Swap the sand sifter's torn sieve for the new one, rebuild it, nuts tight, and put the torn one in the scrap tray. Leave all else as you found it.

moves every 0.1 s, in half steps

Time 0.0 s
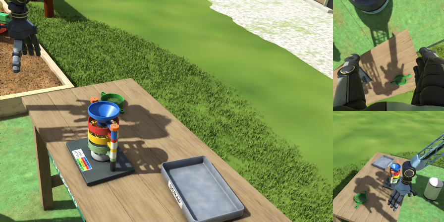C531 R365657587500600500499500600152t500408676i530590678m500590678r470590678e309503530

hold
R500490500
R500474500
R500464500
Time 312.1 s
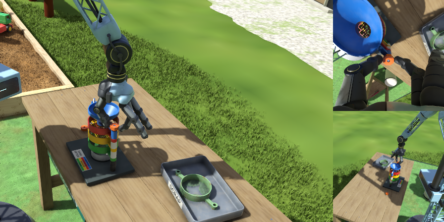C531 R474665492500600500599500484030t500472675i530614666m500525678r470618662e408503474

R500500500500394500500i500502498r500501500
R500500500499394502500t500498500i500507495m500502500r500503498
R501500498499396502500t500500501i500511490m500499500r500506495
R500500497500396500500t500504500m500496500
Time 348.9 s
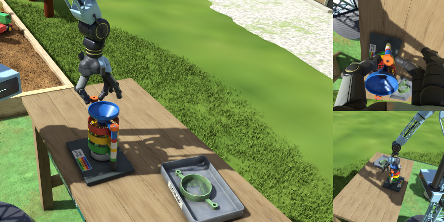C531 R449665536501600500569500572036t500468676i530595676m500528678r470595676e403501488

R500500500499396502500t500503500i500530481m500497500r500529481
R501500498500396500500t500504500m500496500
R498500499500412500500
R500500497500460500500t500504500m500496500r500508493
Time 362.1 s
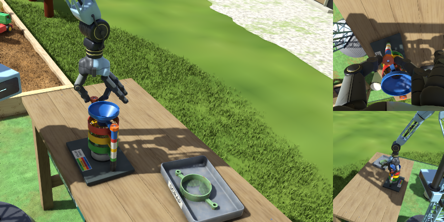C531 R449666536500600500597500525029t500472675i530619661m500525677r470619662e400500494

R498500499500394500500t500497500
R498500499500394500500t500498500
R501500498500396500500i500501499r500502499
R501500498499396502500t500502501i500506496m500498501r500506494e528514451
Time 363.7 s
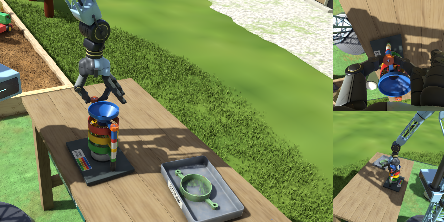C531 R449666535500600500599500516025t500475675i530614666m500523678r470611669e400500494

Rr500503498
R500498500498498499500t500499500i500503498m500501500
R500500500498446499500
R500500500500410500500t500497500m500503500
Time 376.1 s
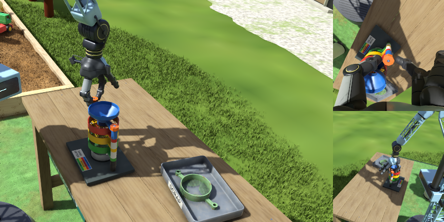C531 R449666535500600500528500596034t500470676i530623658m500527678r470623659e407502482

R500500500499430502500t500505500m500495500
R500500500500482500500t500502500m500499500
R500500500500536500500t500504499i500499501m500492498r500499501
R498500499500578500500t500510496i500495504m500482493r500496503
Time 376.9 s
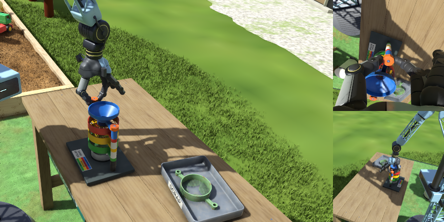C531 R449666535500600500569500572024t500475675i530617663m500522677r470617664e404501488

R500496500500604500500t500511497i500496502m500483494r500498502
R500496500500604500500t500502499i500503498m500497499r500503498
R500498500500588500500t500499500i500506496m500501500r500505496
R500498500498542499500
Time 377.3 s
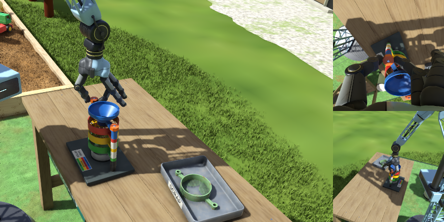C531 R449666535500600500600500504026t500474675i530614666m500523678r470615666e399500496

R500498500498488499500t500500499m500501500r500504497
R500498500500436500500t500499500
R498500499500406500500t500497499m500503499
R500500497500396500500t500496500m500503500r500501499
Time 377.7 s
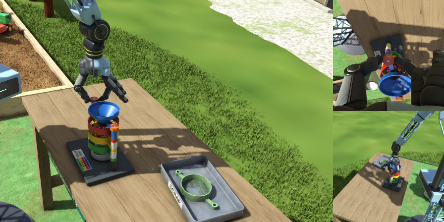C531 R449666535500600500595500532030t500472675i530617663m500525678r470618663e401500493

R498500499500394500500
R500500500499394502500t500499500i500501499m500502500r500501499
R500500500499396502500t500499501i500507494m500500501r500508493
R500500500500396500500t500503501m500496501
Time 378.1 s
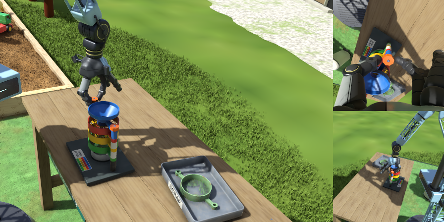C531 R449666536500600499552500586035t500470675i530617663m500528678r470618663e405502484

R498502499502398501500i500506495e529516449
R500500497502438501500t500504500m500494500
R501500498500492500500t500505500
R499500502500546500500t500503499m500493498r500499500
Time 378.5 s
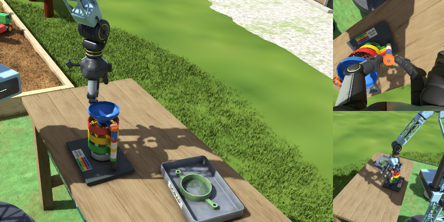C531 R449666535500600500500500600028t500473676i530625657m500524679r470624657e409504478

R500500500500586500500t500508497i500495504m500484494r500495504
R501500498500604500500t500513495i500493506m500477490r500493506
R500498500500606500500i500493506r500492506
R498498499500606500500t500513496i500492506m500477491r500492506
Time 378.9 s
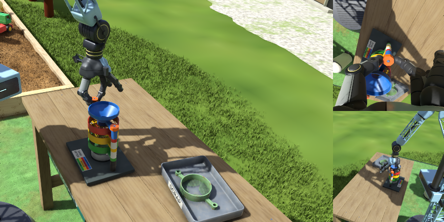C531 R449666536500600500564500576024t500475675i530619662m500522678r470618662e405502486

R498498499500604500500t500514495i500492506m500476490r500492506
R498496499501604498500t500507498i500498502m500487496r500499501
R498498499500604497500t500499500i500505497m500499500r500504497
R500498500498580499500m500501500
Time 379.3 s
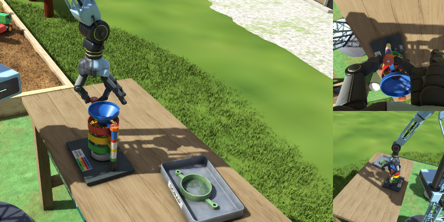C531 R449666535500600500600500508025t500474675i530616665m500523678r470614665e399500495

R500498500500530500500t500499500
R501498498500496500500t500499500i500503497m500500499
Rt500499500
R500500500500496500500t500496500m500504500
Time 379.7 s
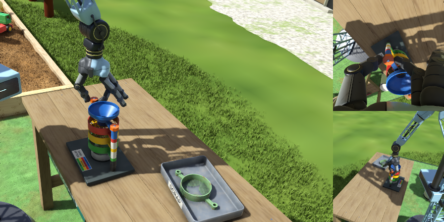C531 R449666535500600500600500497029t500472675i530616664m500524678r470618663e399500497

Rt500495500i500505496m500504500
Rt500496500i500505496r500501499
R498498499500480500500t500499500i500505496m500503500r500504497
R498500499500438500500i500505496r500505496
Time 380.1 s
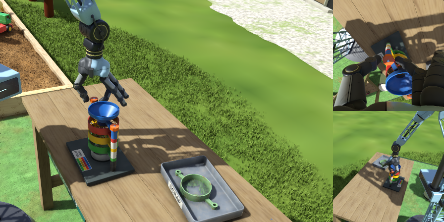C531 R449666535500600500600500503037t500468676i530620661m500528678r470619662e399500496

R500500500500406500500i500504496m500501500r500505496
R500500500499396502500r500504497
R500500500499396502500i500504496
R500502500500396500500t500499500i500503497
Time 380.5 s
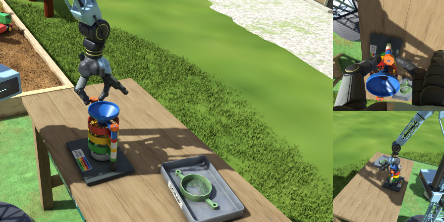C531 R449666535500600499572500570037t500469675i530620661m500529678r470625657e403501488

R500500500500396500500t500501500i500505496m500498500e528512451
R498500499500396500500t500504500m500495500
R500500497500404503500
Rt500504500m500495500
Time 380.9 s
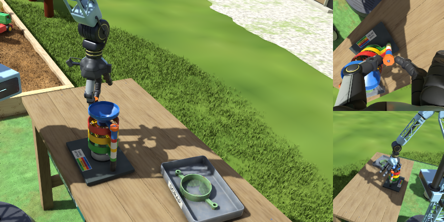C531 R449666535500600500503500600032t500471675i530622659m500526678r470625657e409504478

R500500500500504500500t500504500m500496500
R500500503501554498500t500501501m500499500
R500500500501588498500t500505499i500500499m500490497r500499501
R498500499500604500500t500514495i500497502m500477491r500495504
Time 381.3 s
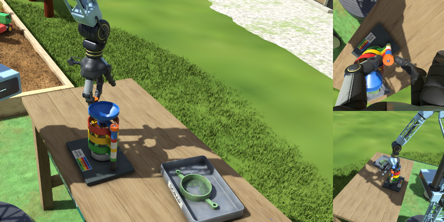C531 R449666535500600500533500594028t500473676i530623659m500524678r470625657e407503482

R500498500500606500500t500521491i500494505m500467484r500492507
R500498500500606500500t500519492i500493505m500469486r500492507
R498498499500606500500t500518493m500472488r500494505
R500496500500604500500t500508498i500501499m500487496r500499500
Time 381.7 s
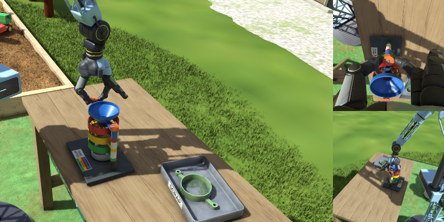C531 R449666535500600500591500542024t500475675i530610669m500522677r470616664e402501491

R500496500500604500500t500499500i500507495m500500501r500504496
R500498500498572499500m500501500
R499498502498520499500t500499500
R500498500500464500500m500501499
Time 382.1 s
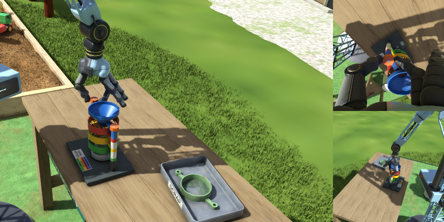C531 R449666536500600500600500493029t500473676i530616665m500525678r470620661e399500497

R500500497500420500500t500498500m500501500
R500500497500398500500t500496500m500504500
R498500499500394500500t500495500m500503500
R500500500500396500500t500497500
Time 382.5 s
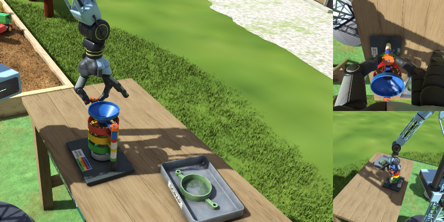C531 R449666535501600500582500558034t500470676i530617664m500527678r470620660e403501489

R500500500499398502500t500499500i500504497m500502500r500502498
R500500500499398502500t500504500i500508493m500497500r500504496
R500502500502398501500t500505500m500496500r500504497
R500500500502414501500
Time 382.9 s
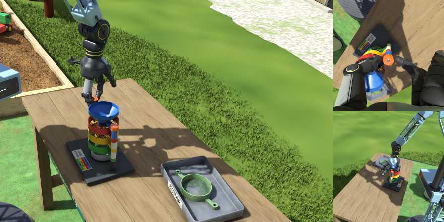C531 R449666536500600500518500598032t500471676i530621660m500526678r470623657e408503480

R500500497500452500500t500505500m500496500
Rt500505500m500501500
Rm500501500
R500500500t500507498i500501499m500488496r500498502
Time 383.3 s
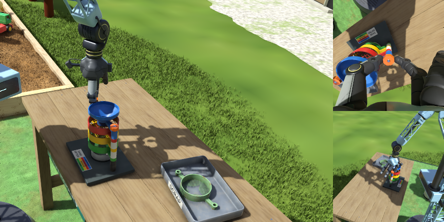C531 R449666535500600500497500600028t500475676i530623659m500526678r470625657e409504478

Rt500516494i500497502m500472489r500493506
R499500502500512500500t500524489i500493505m500460480
R500500500500540500500i500491507m500462481r500493506
R500498500500566500500t500525489i500494505m500462482r500492506
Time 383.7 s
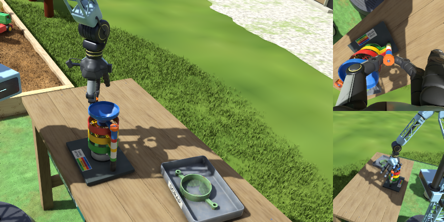C531 R449666535500600500510500600023t500476675i530613667m500523677r470618663e409504480

R500498500500574500500i500497502r500492506
R500498500500574500500i500499501m500462481r500492506
R500498500500574500500r500492505
R500498500500574500500i500497502m500462482
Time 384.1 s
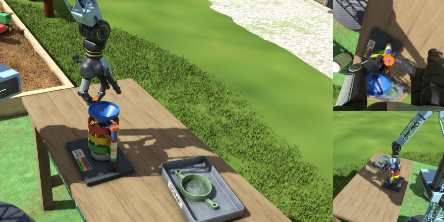C531 R449666535500600500556500583023t500476675i530609669m500523677r470611668e405502486

R500498500501574498500i500498501r500497502
R500498500500574497500r500496502
R500498500498574499500i500499501r500496502
R502498501500562500500t500524490i500497502m500463482r500497501
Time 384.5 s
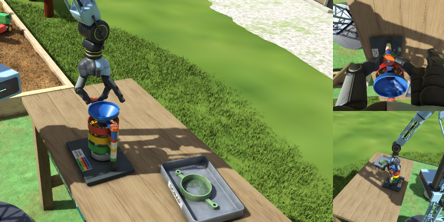C531 R449666535500600500594500535023t500476675i530607671m500522677r470603673e401500493

R500498500500534500500r500497502
R500498500500510500500i500499500m500464483r500496502
hold
Rt500523490i500499500r500498501
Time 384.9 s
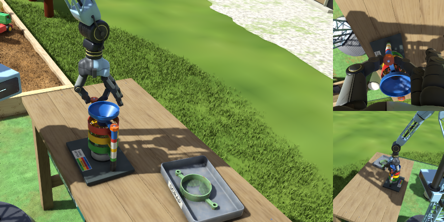C531 R449666535500600500598500520023t500476675i530605672m500522677r470599675e400500494

Ri500496502m500465483r500498500
hold
Ri500495503
Ri500496502m500464483r500498501
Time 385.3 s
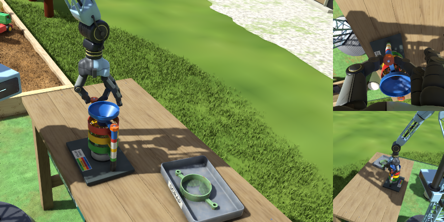C531 R449666535500600500598500520023t500476675i530600674m500522677r470597675e400500494

hold
hold
R500498500500534500500
R500498500500562500500i500498500
R500498500500546500500
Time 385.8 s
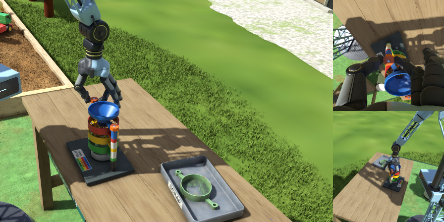C531 R449666535500600500600500504023t500476675i530598675m500522677r470595676e399500497

R500498500500518500500
Ri500498501
hold
hold
hold
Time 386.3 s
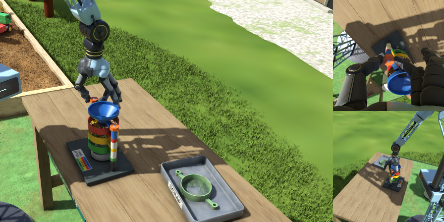C531 R449666535500600499600500493023t500476675i530594677m500522677r470598675e399500498

R500496500
hold
R500496497
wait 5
R498496499500500500500t500512496m500481494r500498501
R498496499500494500500t500501500m500499500r500500501
